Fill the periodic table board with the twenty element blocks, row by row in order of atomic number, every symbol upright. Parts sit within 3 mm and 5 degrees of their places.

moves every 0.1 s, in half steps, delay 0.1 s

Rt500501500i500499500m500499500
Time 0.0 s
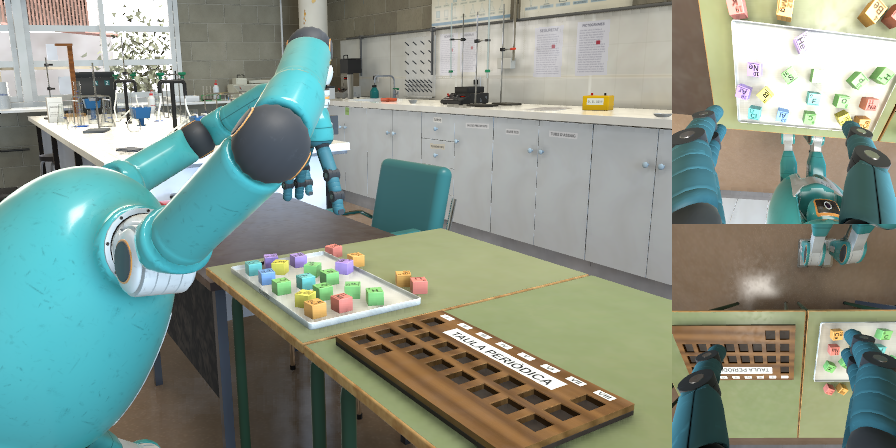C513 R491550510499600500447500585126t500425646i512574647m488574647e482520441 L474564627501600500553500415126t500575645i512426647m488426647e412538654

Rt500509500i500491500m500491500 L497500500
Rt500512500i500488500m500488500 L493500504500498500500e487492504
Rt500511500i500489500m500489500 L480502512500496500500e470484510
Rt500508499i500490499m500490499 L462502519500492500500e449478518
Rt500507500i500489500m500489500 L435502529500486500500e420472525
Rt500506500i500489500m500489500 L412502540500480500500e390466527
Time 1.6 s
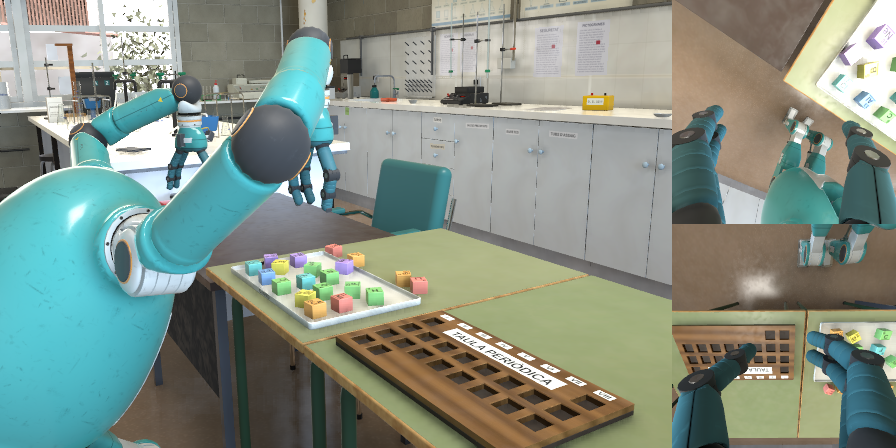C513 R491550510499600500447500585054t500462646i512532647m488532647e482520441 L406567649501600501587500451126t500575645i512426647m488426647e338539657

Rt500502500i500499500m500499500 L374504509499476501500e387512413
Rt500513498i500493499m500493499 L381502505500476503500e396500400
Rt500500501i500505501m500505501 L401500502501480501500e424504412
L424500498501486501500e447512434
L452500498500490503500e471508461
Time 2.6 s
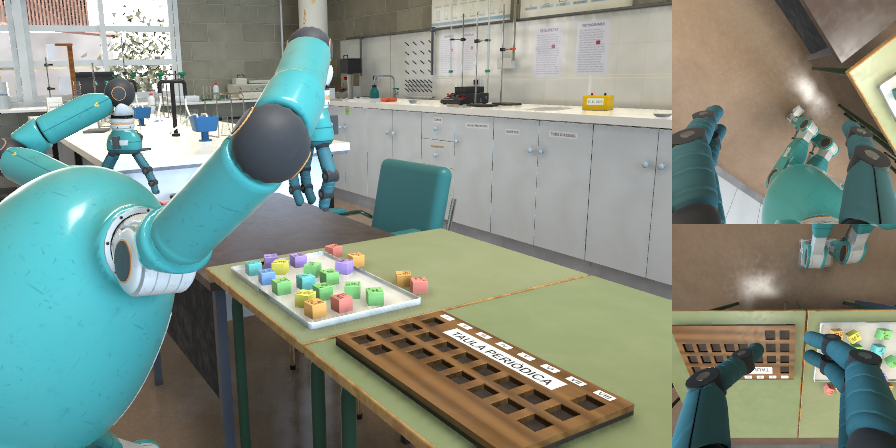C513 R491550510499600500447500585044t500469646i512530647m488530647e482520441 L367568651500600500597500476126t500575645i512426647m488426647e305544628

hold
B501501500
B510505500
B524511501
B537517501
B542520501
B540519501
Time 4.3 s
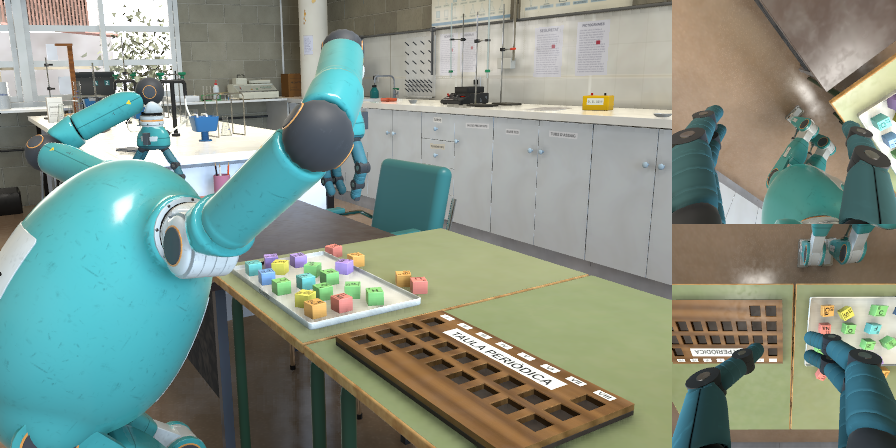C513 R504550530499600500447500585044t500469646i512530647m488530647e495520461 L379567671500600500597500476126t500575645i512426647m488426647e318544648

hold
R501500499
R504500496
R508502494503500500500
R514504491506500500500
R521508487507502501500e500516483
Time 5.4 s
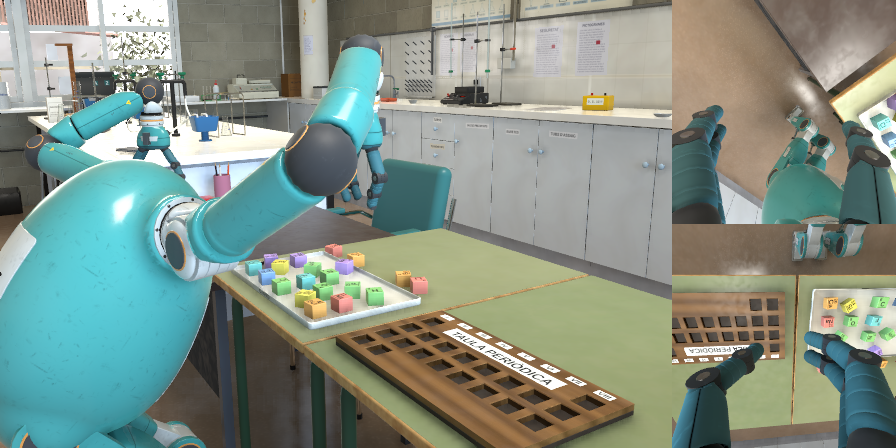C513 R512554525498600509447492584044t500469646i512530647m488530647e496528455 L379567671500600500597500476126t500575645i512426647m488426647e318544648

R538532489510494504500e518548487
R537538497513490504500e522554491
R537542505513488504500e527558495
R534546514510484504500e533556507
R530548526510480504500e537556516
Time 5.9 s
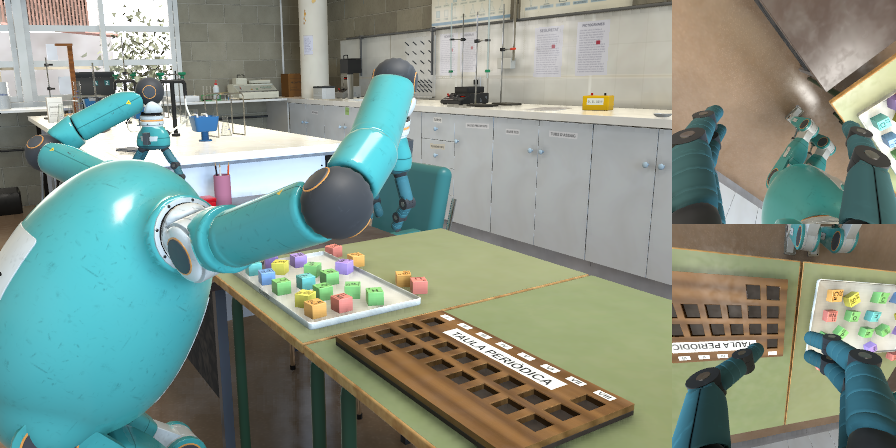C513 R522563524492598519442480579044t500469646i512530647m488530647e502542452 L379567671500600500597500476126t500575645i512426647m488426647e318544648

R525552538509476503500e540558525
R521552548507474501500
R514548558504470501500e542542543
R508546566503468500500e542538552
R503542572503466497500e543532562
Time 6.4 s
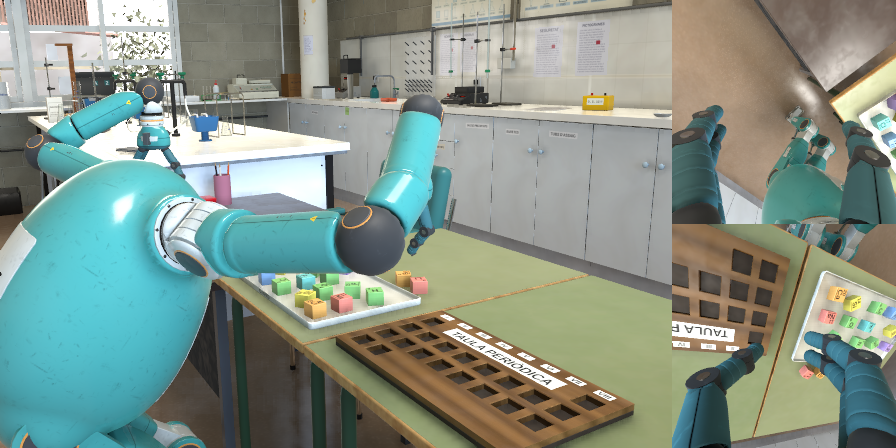C513 R528576535484596524426473561044t500469646i512530647m488530647e513555460 L379567671500600500597500476126t500575645i512426647m488426647e318544648

R497538575501464496500e539518566
R490532577498464493500e537510572
R486528575496464490500e532500573
R481524574496464487500e527492570
R480520567496464487500e522490572
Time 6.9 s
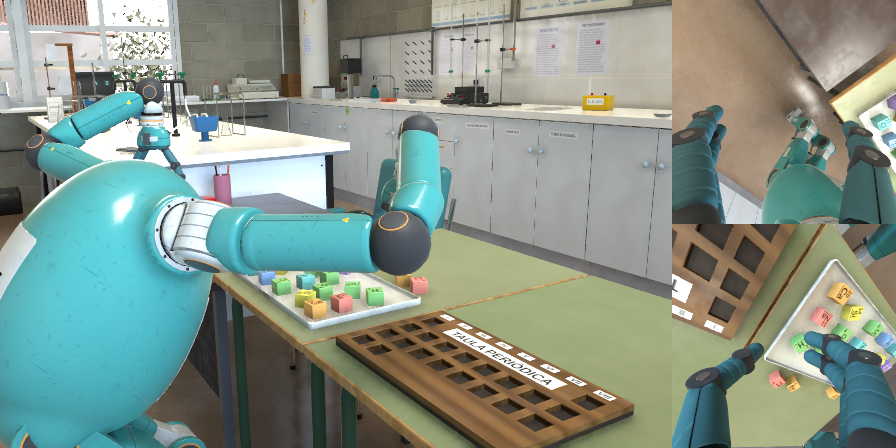C513 R526586555482597517409477533045t500469646i512530647m488530647e523560478 L380567671500600500597500476126t500575645i512426647m488426647e318544648

R480516561494466486500e517486563
R480512556494470486500e512478562
R481508548494472486500e508476555
R482508541493476487500e507482551
R486504534493478487500e504480545
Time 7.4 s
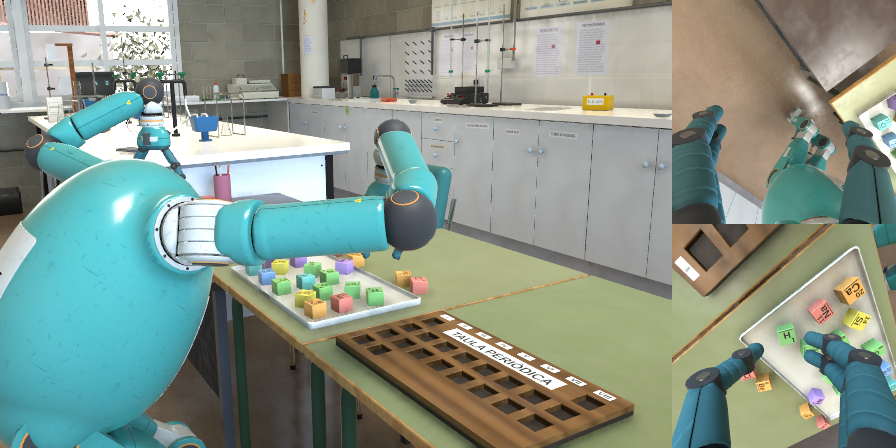C513 R521591571490599506401490505045t500469646i512530647m488530647e528556496 L379567671500600500597500476126t500575645i512426647m488426647e318544648

R489506528494482489500e502484535
R492500523497486492500e500480525
R495502514497490494500
R497500509499494496500
hold
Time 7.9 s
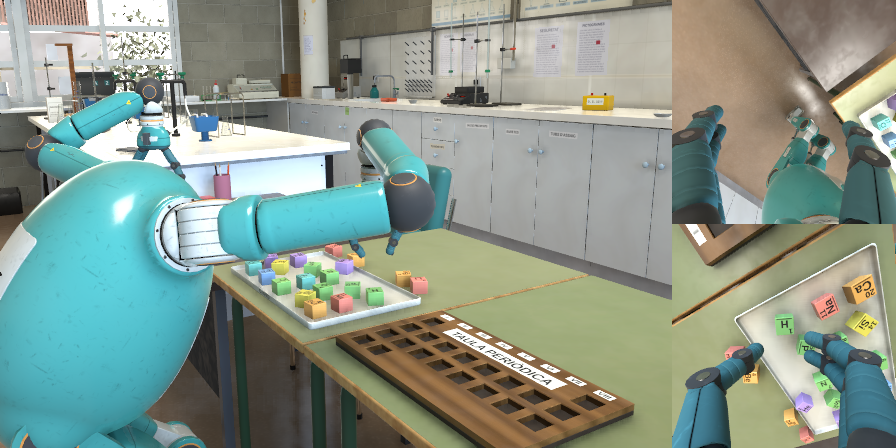C513 R519592577499600500401499489045t500469646i512530647m488530647e528551505 L379567671500600500597500476126t500575645i512426647m488426647e318544648

hold
R500506500
R500514500
R500530500
R500546500
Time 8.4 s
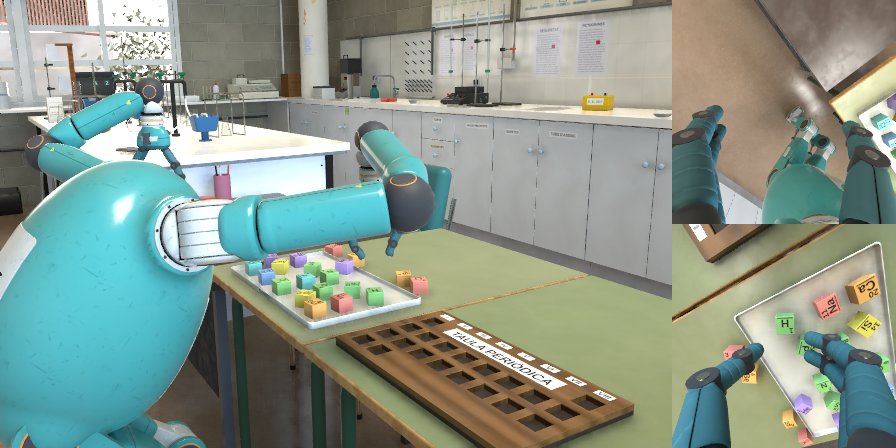C513 R518593578500600500401500488045t500469646i512530647m488530647e528552506 L379567671500600500597500476126t500575645i512426647m488426647e318544648

R500552500
R500550500
R500536500
R500520500
R500508500
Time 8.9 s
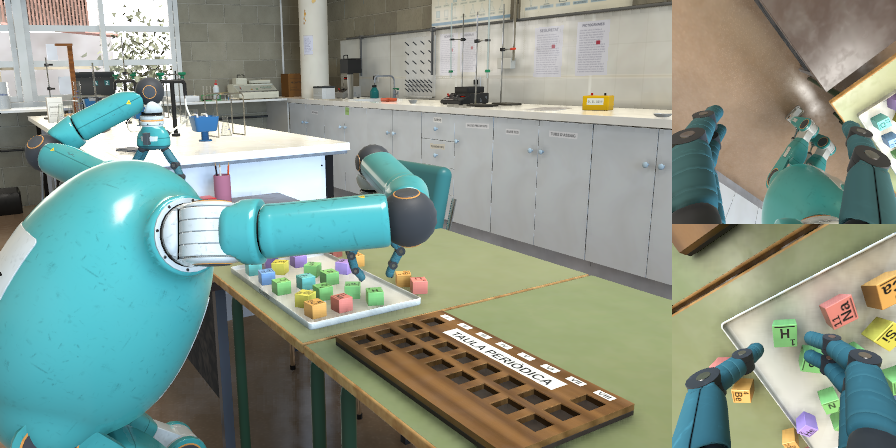C513 R518605578500600500401500488045t500469646i512530647m488530647e529558505 L380567671500600500597500476126t500575645i512426647m488426647e318544648

hold
hold
hold
hold
R499510499499500499500e500498497
R497520497e500502497
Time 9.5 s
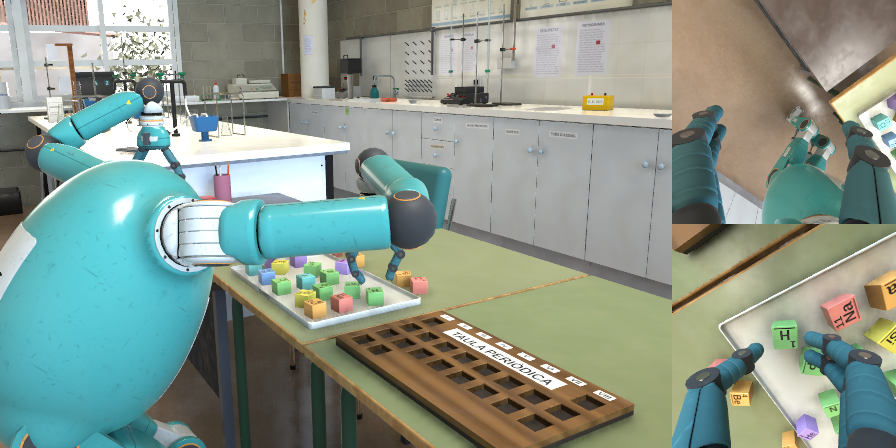C513 R518606578500600500401500488045t500469646i512530647m488530647e529558505 L379567671500600500597500476126t500575645i512426647m488426647e318544648

R499530499e501512493
R501536499t500503500i500497500m500497500e500514497
R500530500500498500500t500504499i500497499m500497499
R500520500t500504500i500497500m500497500
R500512500t500505500i500495500m500495500
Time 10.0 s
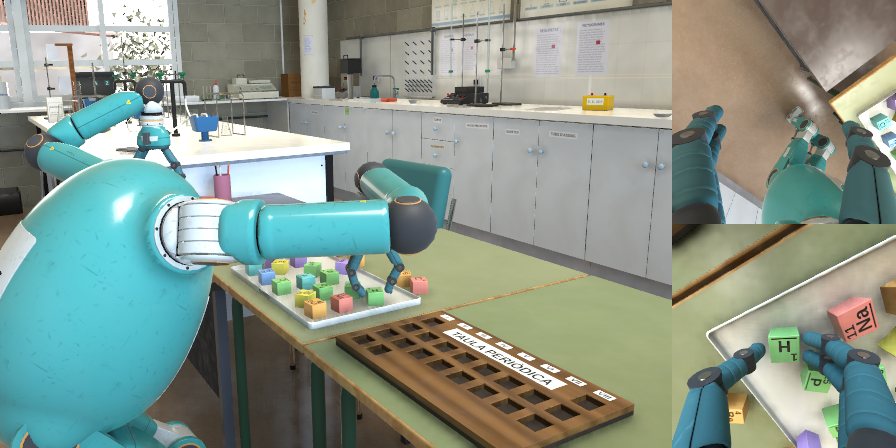C513 R518614577500600500401500487040t500471645i512528646m488528646e529560504 L380567671500600500597500476126t500575645i512426647m488426647e318544648

R500504500t500504500
Rt500505500i500495500m500495500
Rt500501500i500499500m500499500
Rt500504499i500497499m500497499
hold
Rt500505498i500496499m500496499
Rt500505499
R500498500
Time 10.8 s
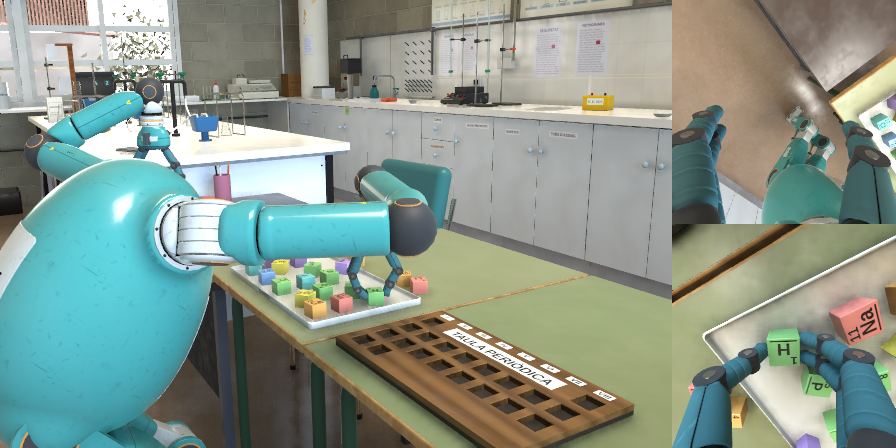C513 R518615577500600500401500487031t500476645i512524646m488524646e529561504 L379567671500600500597500476126t500575645i512426647m488426647e318544648

R500494500
R500488500
R500482500
R500472500
R500464500
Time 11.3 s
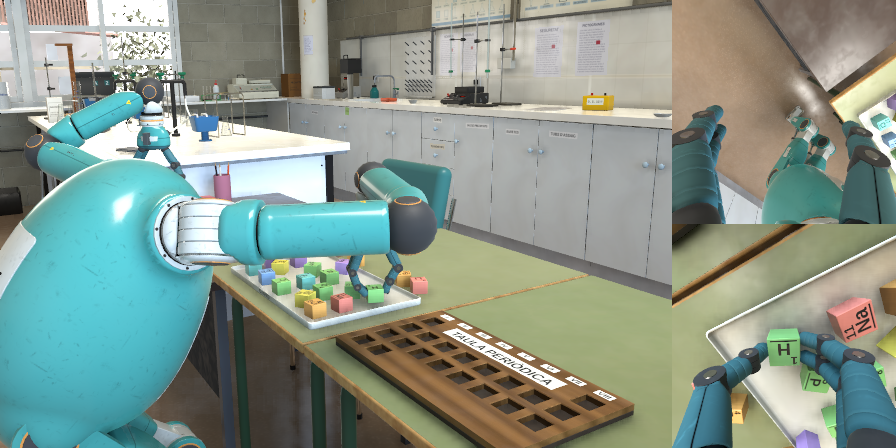C513 R518613577500600500401500487031t500476646i512524646m488524646e529560504 L379567671500600500597500476126t500575645i512426647m488426647e318544648

R500460497
R503460494500504500500
R511462483500514500500
R521466467500526500500
R536478446500546500500
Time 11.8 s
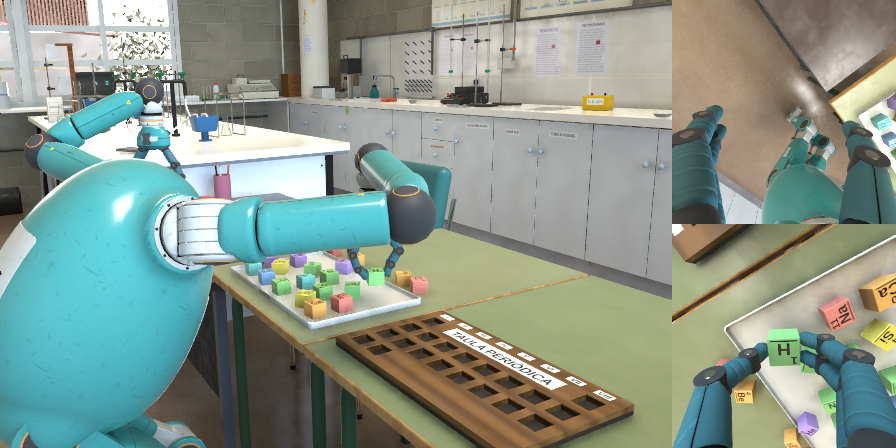C513 R519603576500600500400500492031t500476646i512524646m488524646e529556503 L379567671500600500597500476126t500575645i512426647m488426647e318544648

R550488428500564500500
R559498416501576501500
R562502410501582501500e473482410
R561510408500582500500e469482414
R557514416500576500500e469486428
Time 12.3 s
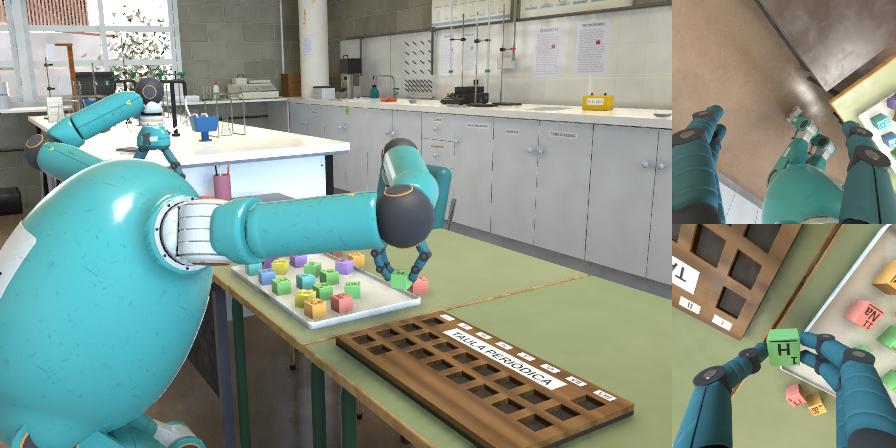C513 R532600556500600500413500550031t500476646i512524646m488524646e524552483 L380567671500600500597500476126t500575645i512426647m488426647e318544648

R546518433500564500500
R535520450500548500500
R521518470499528499500
R510514487499512499500
R503510497500504500500
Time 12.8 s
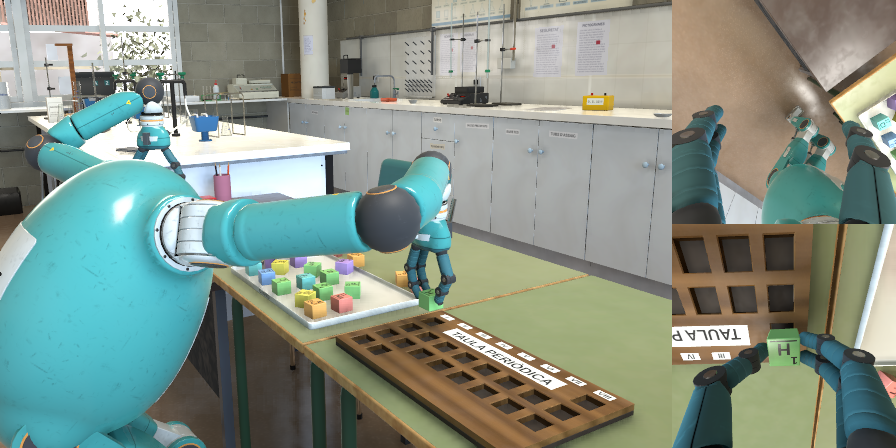C513 R543604540500600500450500586031t500476646i512524646m488524646e518550469 L379567671500600500597500476126t500575645i512426647m488426647e318544648

hold
hold
R500500500
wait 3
R501502501t500508498i500494499m500494499
R501506501t500512496i500491498m500491498
R501510501t500513495i500490497m500490497
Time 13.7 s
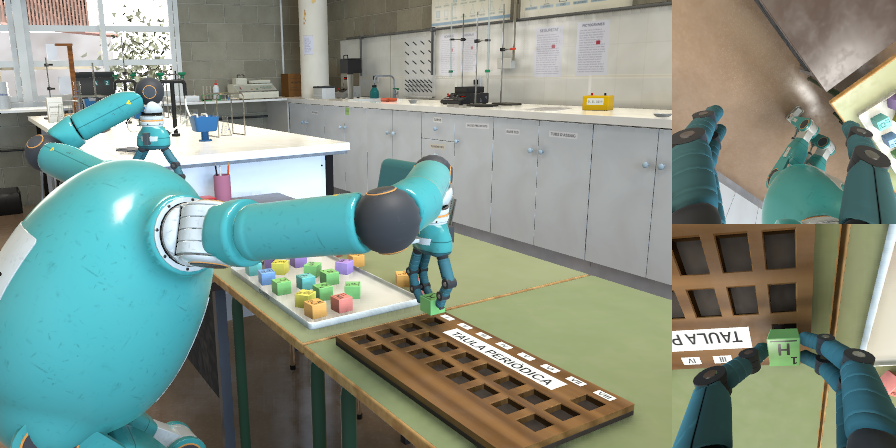C513 R544606539500600500451500587030t500476646i512524646m488524646e518550469 L379567671500600500597500476126t500575645i512426647m488426647e318544648

R501512501t500514495i500490497m500490497
R500512500
R500512500t500513496i500489497m500489497
R500512500
R500512500
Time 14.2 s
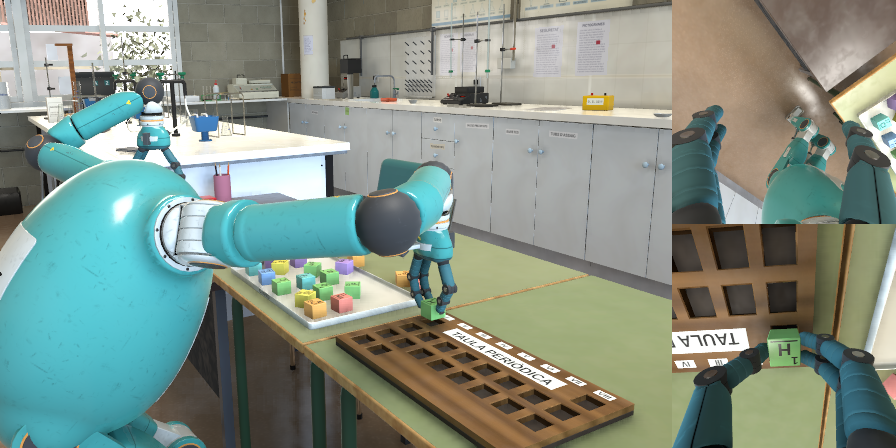C513 R544609539500600500451500587029t500477645i512523646m488523646e518551469 L379567671500600500597500476126t500575645i512426647m488426647e318544648

R500510500
R500508500
R500508500
R500508500
R500508500t500507498i500494499m500494499
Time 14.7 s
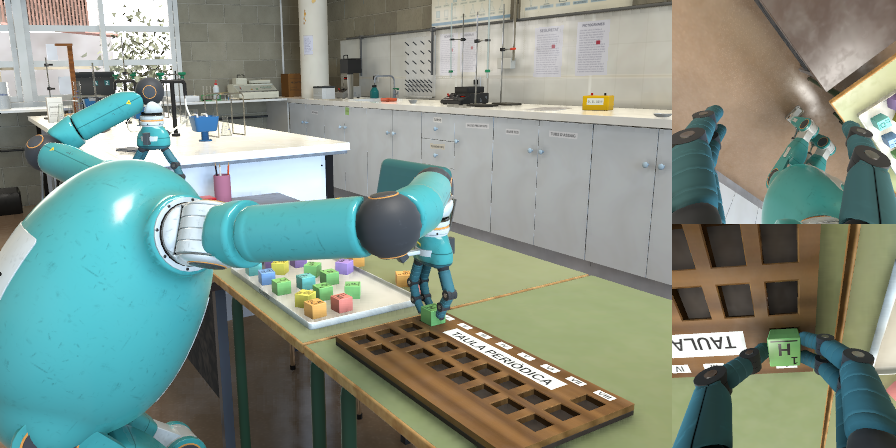C513 R544611539500600500451500587029t500477645i512523646m488523646e518552469 L379567671500600500597500476126t500575645i512426647m488426647e318544648

R500510500t500501500i500499500m500499500
R500508500t500501500
Rt500501500
hold
hold
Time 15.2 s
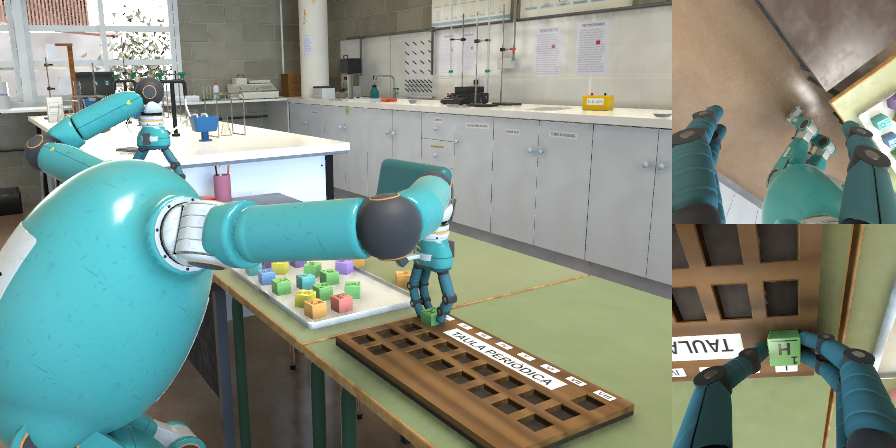C513 R544613540500600500451500587031t500476646i512524647m488524647e518553469 L379567671500600500597500476126t500575645i512426647m488426647e318544648

Rt500497499i500504499m500504499
Rt500496499
Rt500496499i500505499m500504499
Ri500501500m500501500
hold
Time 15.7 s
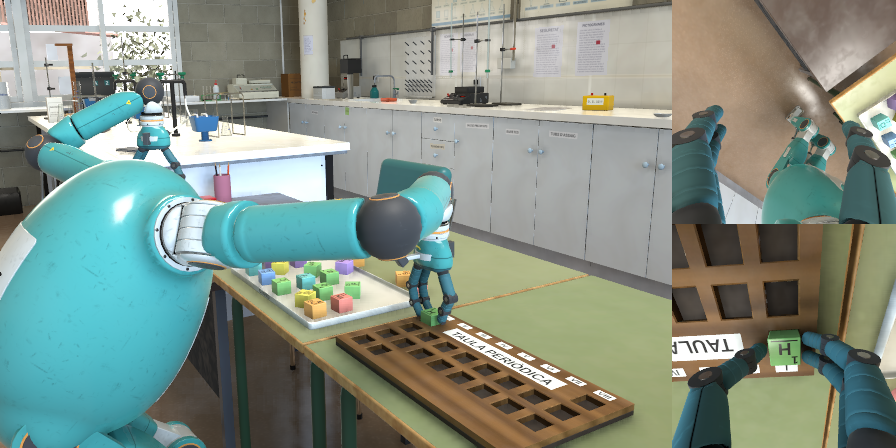C513 R544613539500600500451500587039t500472645i512528646m488528646e518552469 L379567671500600500597500476126t500575645i512426647m488426647e318544648

Rt500500501
R500496500
R500488500
R500480500
R499470501500498500500
R496464510t500497500i500503501m500503501
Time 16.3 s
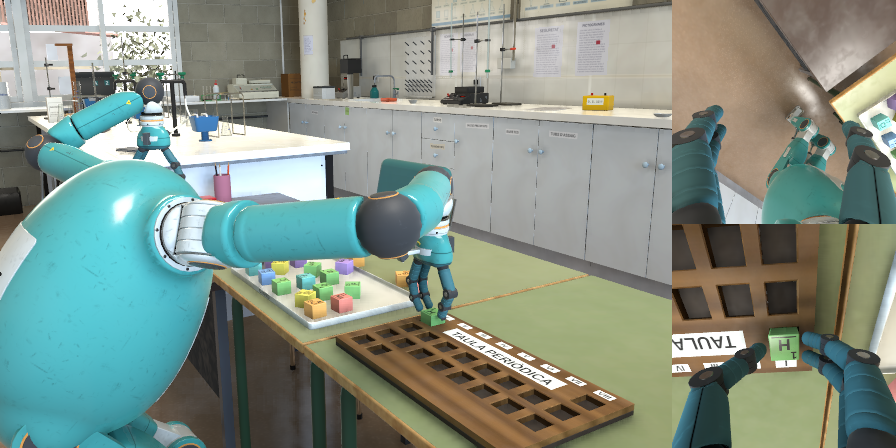C513 R544610540500600500451500587039t500472646i512528646m488528646e518552469 L379567671500600500597500476126t500575645i512426647m488426647e318544648

R489464526500496500500
R478470546500492500500
R469478567500488500500i500501500m500501500
R460488590500484500500e531506577
R452494607500480500500e533508598
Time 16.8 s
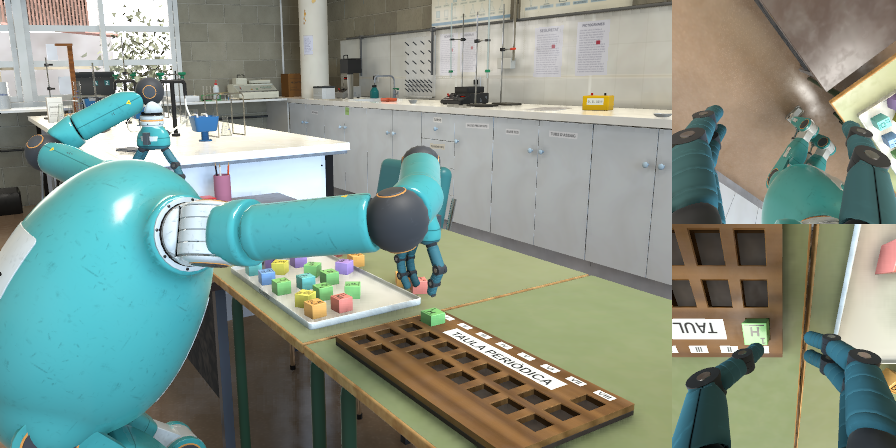C513 R538602552500600500445500583044t500469646i512530647m488530647e522552477 L379567671500600500597500476126t500575645i512426647m488426647e318544648

R447498615500480500500e529510611
R445502620500480500500e522514618
R445500620500480500500e512510620
R444500618500478500500e502506619
R445498620500478500500
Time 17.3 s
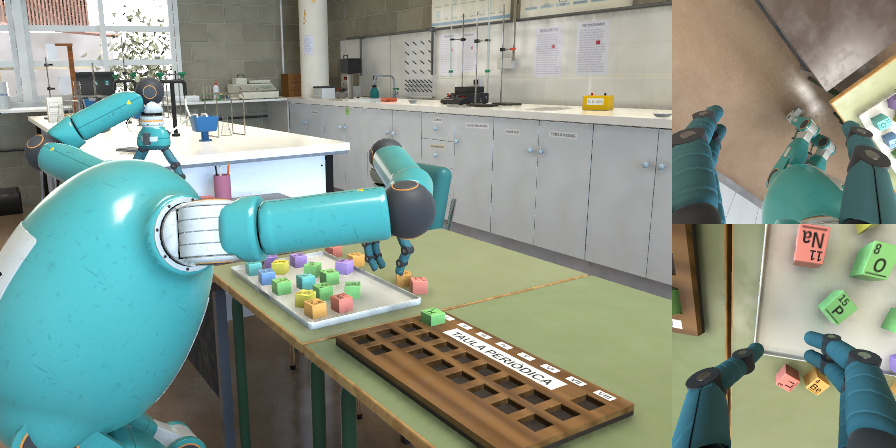C513 R524602583500600500430500571044t500469646i512530647m488530647e529555507 L380567671500600500597500476126t500575645i512426647m488426647e318544648

R445502620500480500500
R445504620503480500500
R445510617503480500500
R448514611500480500500e452500607
R454516603500480500500e448496594
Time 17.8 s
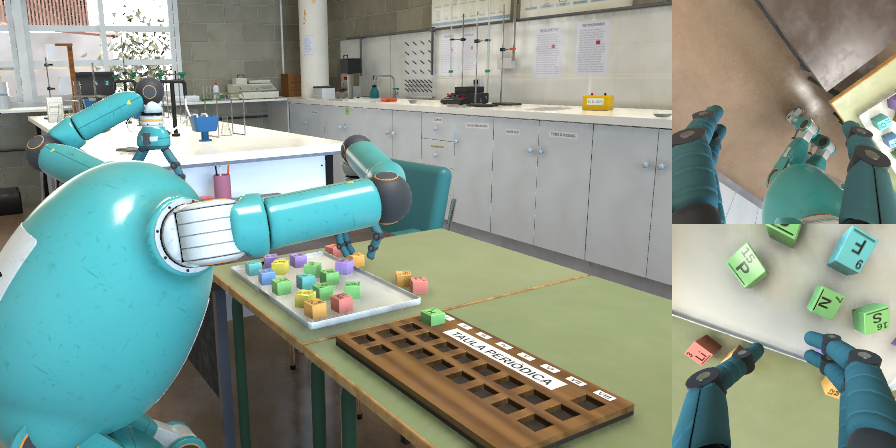C513 R510603615500600499417500556044t500469646i512530647m488530647e522556540 L380567671500600500597500476126t500575645i512426647m488426647e318545648

R463516584501484499500
R473514560503488500500
R485510536503492500500
R495504517
R497502506
